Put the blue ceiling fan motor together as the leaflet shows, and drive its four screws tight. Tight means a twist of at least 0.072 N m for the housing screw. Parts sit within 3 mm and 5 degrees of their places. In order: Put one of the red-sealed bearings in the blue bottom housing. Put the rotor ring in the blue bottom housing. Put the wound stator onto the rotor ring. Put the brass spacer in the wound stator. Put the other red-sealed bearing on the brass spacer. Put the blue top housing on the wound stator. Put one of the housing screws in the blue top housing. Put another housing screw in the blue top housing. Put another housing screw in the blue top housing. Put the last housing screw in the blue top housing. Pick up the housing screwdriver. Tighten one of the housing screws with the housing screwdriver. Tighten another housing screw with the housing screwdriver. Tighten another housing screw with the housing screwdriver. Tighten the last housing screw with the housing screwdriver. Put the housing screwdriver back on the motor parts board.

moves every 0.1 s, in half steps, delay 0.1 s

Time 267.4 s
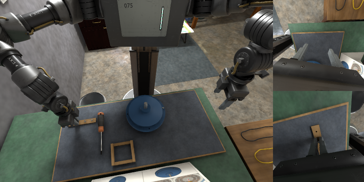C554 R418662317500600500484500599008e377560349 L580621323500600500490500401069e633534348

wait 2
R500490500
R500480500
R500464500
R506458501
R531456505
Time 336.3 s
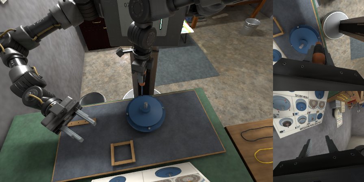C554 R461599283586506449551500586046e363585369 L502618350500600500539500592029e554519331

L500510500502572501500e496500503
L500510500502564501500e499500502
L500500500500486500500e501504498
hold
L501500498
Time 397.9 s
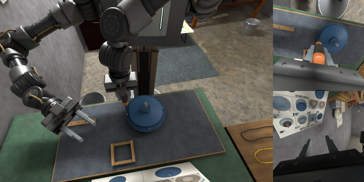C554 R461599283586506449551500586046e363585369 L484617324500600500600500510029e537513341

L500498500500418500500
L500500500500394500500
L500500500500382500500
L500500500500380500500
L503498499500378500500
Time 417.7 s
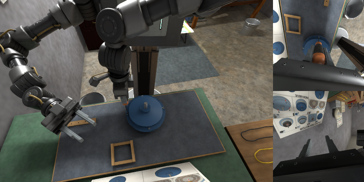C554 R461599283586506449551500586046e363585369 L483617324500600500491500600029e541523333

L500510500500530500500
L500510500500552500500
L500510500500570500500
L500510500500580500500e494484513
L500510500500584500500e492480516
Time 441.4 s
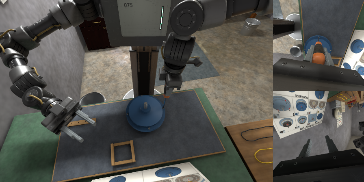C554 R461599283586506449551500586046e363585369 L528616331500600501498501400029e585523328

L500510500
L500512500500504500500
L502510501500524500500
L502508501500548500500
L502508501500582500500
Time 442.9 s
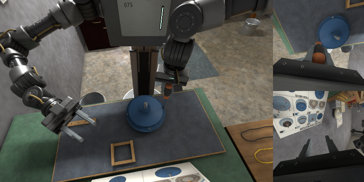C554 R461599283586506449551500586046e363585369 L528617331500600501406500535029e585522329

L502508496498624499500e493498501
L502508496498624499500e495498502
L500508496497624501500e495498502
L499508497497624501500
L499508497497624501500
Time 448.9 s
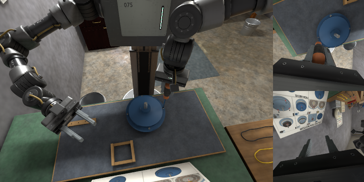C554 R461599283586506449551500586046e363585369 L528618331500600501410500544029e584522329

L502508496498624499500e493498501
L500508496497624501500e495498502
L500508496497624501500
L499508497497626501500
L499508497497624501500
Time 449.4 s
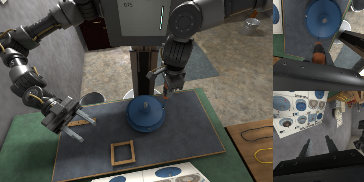C554 R461599283586506449551500586046e363585369 L528618331500600500490500600029e584520329

L499508497497624501500e497498501
L499508497499624502500e499496502
L499508497499624502500e499498502
L499508497499624502500
L498508499499624502500
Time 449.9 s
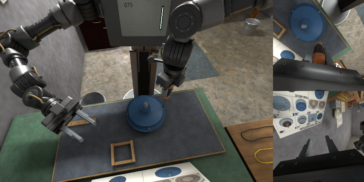C554 R461599283586506449551500586046e363585369 L528618331500600500580500560029e583519330

L498506499499618502500e500498500
L498498499499580502500
L498490499499534502500
L498488499499486502500
L498492499499452502500
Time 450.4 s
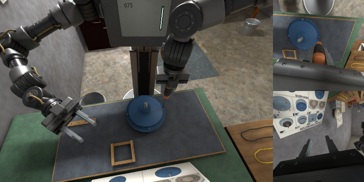C554 R461599283586506449551500586046e363585369 L528617331500600500600500500029e583518331

L500498500500418500500
L501500498500394500500e501502498
L501500498500382500500
L500500500500378500500
L502500501500376500500e501502498
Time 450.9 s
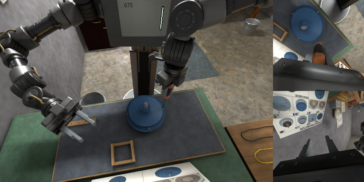C554 R461599283586506449551500586046e363585369 L528616331500600500572501569029e583518331

L502498501500378500500
L503498499500376500500
L502500501500376500500
L502500501500376500500e498504499
L502500501500378500500
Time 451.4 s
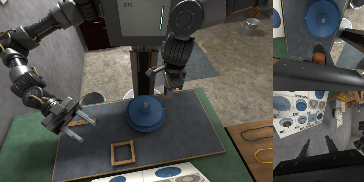C554 R461599283586506449551500586046e363585369 L528616331500600500478500598029e584520330

L502500501498378499500
L501500503500378500500e499504497
L501500503500376500500
L500498500500378500500
L500500500500376500500
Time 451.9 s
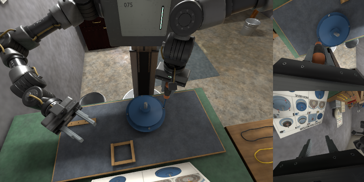C554 R461599283586506449551500586046e363585369 L529616331501600500405501532029e584520329

L499500502500378500500e501504498
L501500503500378500500
L501498503500378500500
L499500502500378500500e501506498
L499500502500376500500
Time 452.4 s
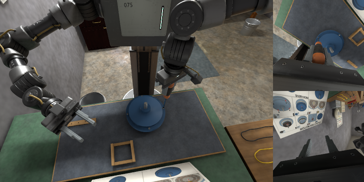C554 R461599283586506449551500586046e363585369 L529616331500600500423500436029e585522329

L500500500500376500500
L500498500502384501500e503506499
L500500500502422501500
L500500500500466500500
hold
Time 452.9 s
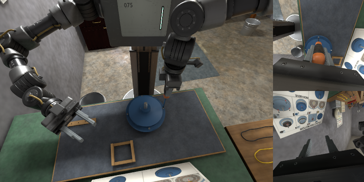C554 R461599283586506449551500586046e363585369 L528616331500600501497501400029e586523328

hold
hold
L502502501
L502506501
L501510503
L499512502500504500500
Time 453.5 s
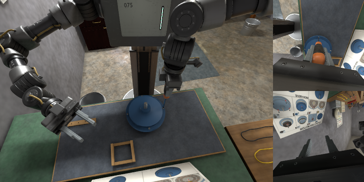C554 R461599283586506449551500586046e363585369 L528617331500600501498501400029e585524328

L502510501500522500500
L502508501501548498500
L503508499503582499500
L503508499503606499500e495496502
L503508499503620499500
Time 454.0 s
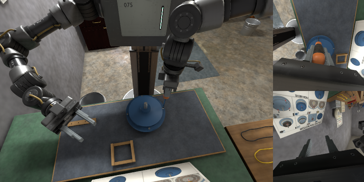C554 R461599283586506449551500586046e363585369 L528618331500600500470500404029e585525328

L503508499500624500500
L503508499498624499500
L503508499500626500500e493496501
L504508497500624500500
L504508497498624499500
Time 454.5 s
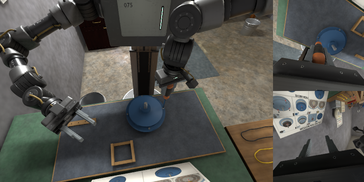C554 R461599283586506449551500586046e363585369 L528618331500600500403500474029e585523328

L502508496498624499500
L502508496498626499500e490496502
L502508496498624499500e490494502
L502508496498626499500e492494503
L499508497498624499500e491498500
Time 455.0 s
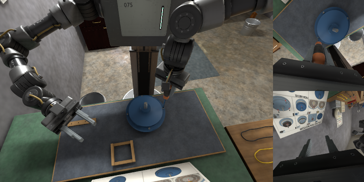C554 R461599283586506449551500586046e363585369 L528618331500600501428500569029e584521329

L499508497498624499500e493498501
L499508497497624501500e496498500
L499508497497624501500
L499508497499624502500
L499508497499624502500
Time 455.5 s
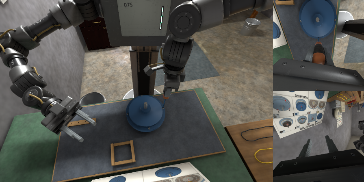C554 R461599283586506449551500586046e363585369 L528618331501600500521500598029e583520330

L499508497499624502500e502498501
L499508497499624502500e499496502
L498508499499624502500e499498502
L498508499499616502500e500502500
L498508499499574502500e501502498
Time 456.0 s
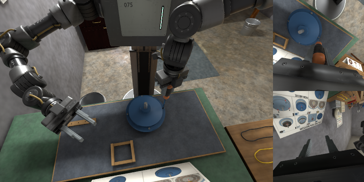C554 R461599283586506449551500586046e363585369 L528618331500600500594500533029e583519330

L498506499501528503500
L498498499
L498490499499494502500
L498488499499476502500
L498490499499450502500
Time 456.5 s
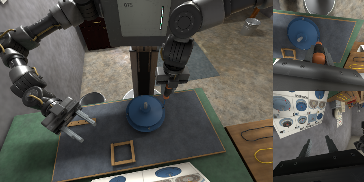C554 R461599283586506449551500586046e363585369 L528617331500600500600500503029e583518331

L502498501500416500500
L503500499500388500500e501502498
L501500498500374500500
L501500498500368500500
L500500500500370500500e501504498
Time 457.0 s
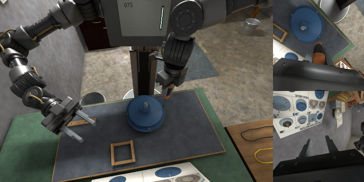C554 R461599283586506449551500586046e363585369 L528616331500600499573501568029e584518330

L502500501500376500500
L502500501500418500500
L500500500500462500500
hold
hold
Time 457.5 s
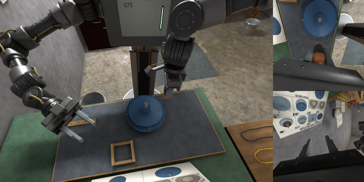C554 R461599283586506449551500586046e363585369 L528616331500600500502500600029e584520330

hold
hold
hold
L501498503
hold
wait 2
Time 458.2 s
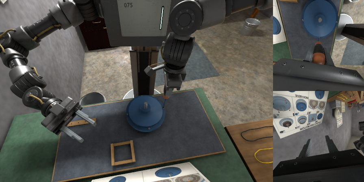C554 R461599283586506449551500586046e363585369 L528616331500600500502500600029e584519330

L499504502
L500510504
L500514504
L501512503500502500500
L500508500500518500500
L500508500500540500500
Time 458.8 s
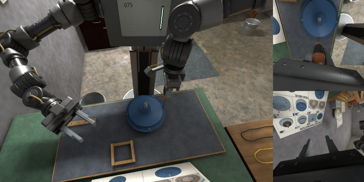C554 R461599283586506449551500586046e363585369 L528618332500600499503501600029e583520329

L500508500500562500500e500500500
L500508500500576500500
L500508500502582501500
L500508500502582501500
L500508500501566503500
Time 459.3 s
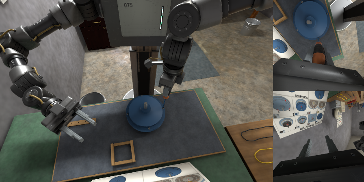C554 R461599283586506449551500586046e363585369 L528618332501600499554501584029e583520330

L501500498500482500500
hold
hold
R500500500 L500500500
hold
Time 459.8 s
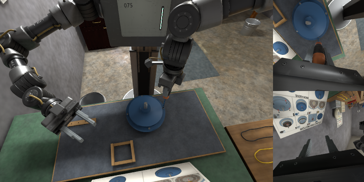C554 R461599283586506449551500586046e363585369 L528618331501600499553500585029e583521329

hold
L500500500500504500500
hold
L500498500500504500500
L500492500
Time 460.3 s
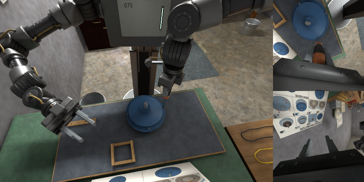C554 R461599283586506449551500586046e363585369 L528618332501600499555500584029e583520329

L499476497
L497462492500496500500
L494458486500484500500e502468519
L488460476500466500500
L478460460500438500500
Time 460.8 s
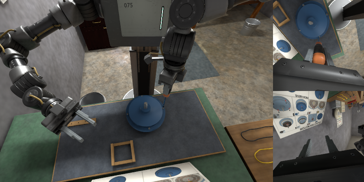C554 R461599283586506449551500586046e363585369 L527611330501600499550500587029e584517332

R505500503 L470460444499416502500
R519500512 L463462435499404502500
R540500527 L461462431499400502500
R566498547 L462462429500400500500
R585498558 L463462432500400500500e445486508
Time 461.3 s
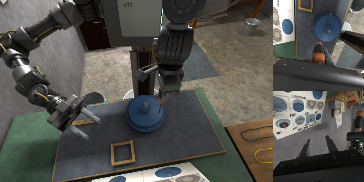C554 R466599286586506449551499586046e363586369 L520602315500600500480500598029e578515332

R596498566 L464464433498400499500e438482511
R596500566 L467466436498408499500e441486511
R596500568 L474472449498428499500e448488510
R589500563 L482482464498450499500e462490510
R573498550 L491490482497474501500
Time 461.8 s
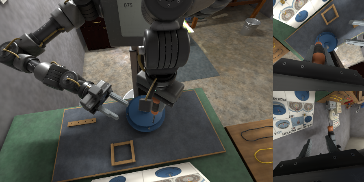C554 R488599302586506449551500586046e369591363 L512594301501600501420500560029e565512334

R551498537
R527498518
hold
R500500500
hold
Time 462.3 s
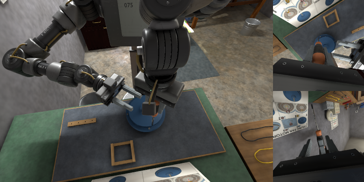C554 R497599308586506449551500586046e375595358 L511593300500600500415500553029e563511335

hold
R516500495
R535500484
R558500469e551506452
R573500458e567504442
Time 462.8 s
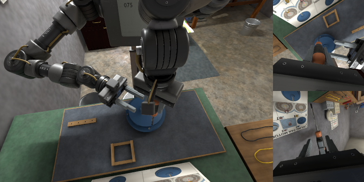C554 R501599306586506449551500586046e378596356 L511593300500600500415501553029e563511335

R569500461
R551500470
R526500484
R509498496
hold
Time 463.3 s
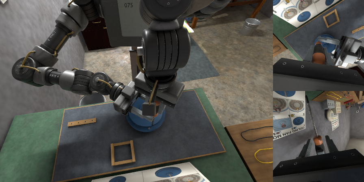C554 R513599299586506449551500586046e390597345 L511593299500600500415500553029e563511335

hold
R502500501500500500460
R503500499500500500460
R500500500500500500460
R500500500500500500466
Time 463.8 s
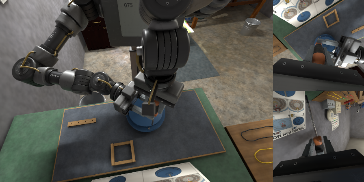C554 R513599298586506449551500586028e391597345 L511593300500600500415500553029e563511335

hold
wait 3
L498498499500500500525
hold
L500500500
hold
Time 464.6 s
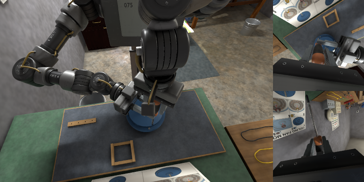C554 R513599299586506449551499586026e391598345 L511593299500600500415500553047e562511335

R500498500 L502494501
L500472500
L500446500
L499414502e479446546
L504398502e478436558
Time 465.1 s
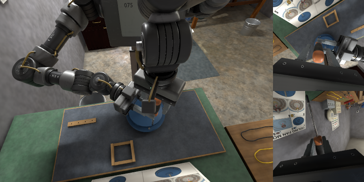C554 R513599298586506449551500586026e391597345 L511589299500600500415500553054e562509337

L520410501
R496500503498500504500 L546442498
R490510502494498513500 L581482496
R479522501487496527500 L609510492
R467534503480494544500 L624522493
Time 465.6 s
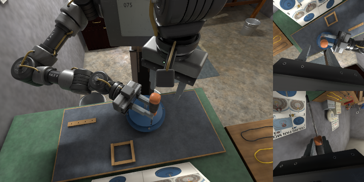C554 R512599299586508449551502586026e390596345 L518572299501600500415501553054e564498346

R454542506474490556500 L626522494
R446546509471486562500e471420499 L623520497
R444548510472480564500 L621522496
R445548508473478563500 L623522495
R446548509475474563500 L617522494
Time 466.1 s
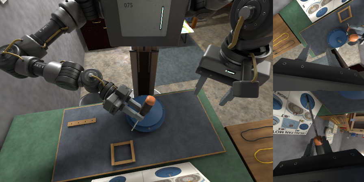C554 R502609300581534452533540585026e383581346 L548577298500600500415500553054e589499346

R446548509476472562500 L597518495
R445546508478468561500 L566512497
R442546509479466559500e506440487 L531504500
R441544511482462558500e511440492
R441546511486458555500e514450489
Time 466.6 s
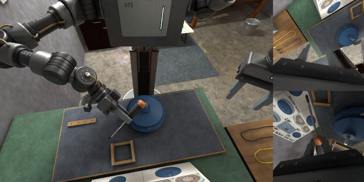C554 R489621302567564461486562577026e382567345 L569581297500600500415500553054e603502349

R442546509488456555500e517456488 L500500500
R443548511489454553500e522458487
R444542510490452551500e531460482
R443542511495448551500
R440542512498446548500
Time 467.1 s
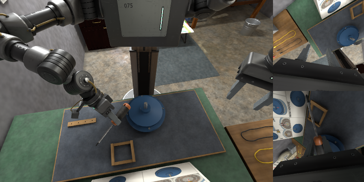C554 R474632305545585474434552555026e386556342 L569581297500600500415500553054e603502349

R440542512501446547500
R441542511503444544500
R441540511506442541500
R443540511510444538500
R450536511512448535500
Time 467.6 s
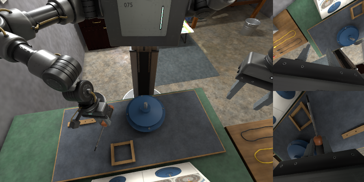C554 R460642307519598490403520515026e395551337 L568581297500600500415500553054e603502349

R460536509512456530500
R470542505508470520500e536506482 L500500500
R482552504
R492562503501496503500
R497562501
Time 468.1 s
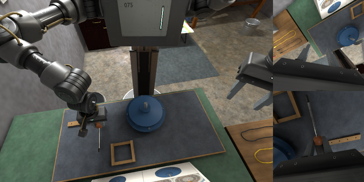C554 R451652309500600500401500485026e404552332 L569581297500600500415500553054e603502349

R500550500
R500532500
R502516501
hold
hold
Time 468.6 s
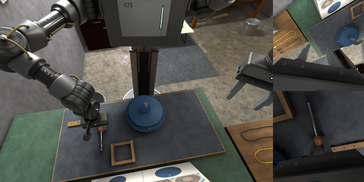C554 R451663309500600500401500485026e405560331 L568581296500600500415500553054e603502349

hold
R500500500500500500520
hold
hold
hold
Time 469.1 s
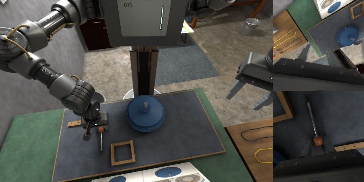C554 R451663309500600500401500485046e405560331 L568581297500600500415500553054e603502349

R499498502
R499488502
R500472500
R500444500
R500420500
R500402500
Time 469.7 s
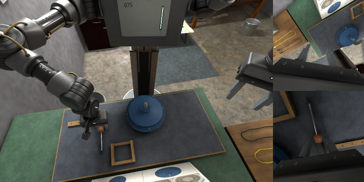C554 R451658309500600500401500485046e404557332 L568581296500600500415500553054e603502349

R502396501e494426517
R500398500e495424520
R500400500e495428522
R500416500e496442521
R499438502
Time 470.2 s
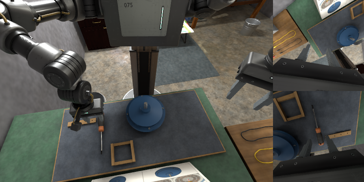C554 R451634309500600500401500485046e402540336 L568581297500600500415500553054e603502349

R500464500
hold
hold
R500500500
hold
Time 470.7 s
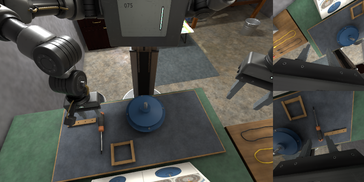C554 R451626309500600500401500485046e402534338 L568581297500600500415500553054e603502349

hold
hold
hold
hold
hold
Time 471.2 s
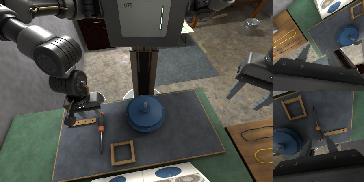C554 R451626309500600500401500485046e402534338 L568581297500600500415500553054e603502349

hold
hold
hold
hold
hold
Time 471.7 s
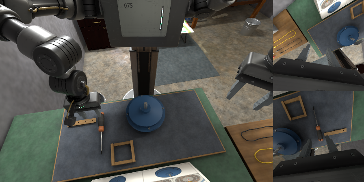C554 R451626309500600500401500485046e402534338 L568581297500600500415500553054e603502349

done
